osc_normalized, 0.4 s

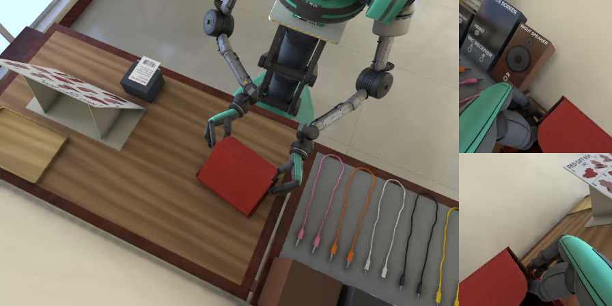R 630 -97 121, 91 33 -26, 39 -90 19, 10, tips 15 32 126, 23 59 128, 5 56 125, -12 52 121, -27 52 109. L 683 111 122, 75 -62 -23, -65 -74 -16, 3, tips 14 -36 124, 21 -55 127, 3 -52 126, -12 -46 121, -27 -49 109. Base. Camera 921 49 975, -32 -11 -94, -41 91 3

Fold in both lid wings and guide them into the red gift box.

[-0.290, -0.129, 0.067, -0.050, 0.061, 0.031, 0.20, 0.004, -0.098, -0.014, -0.009, 0.077, -0.016, -0.002, 0.102, -0.001, 0.000, 0.113, 0.000, -0.007, 0.122, 0.000, 0.000, -0.001, -0.004, 0.006, -0.006, 0.003, 1.00, 0.000, 0.000, 0.000, 0.000, 0.000, 0.000, 0.000, 0.000, 0.000, 0.000, 0.000, 0.000, 0.000, 0.000, 0.000, 0.000, 0.000, 0.000]
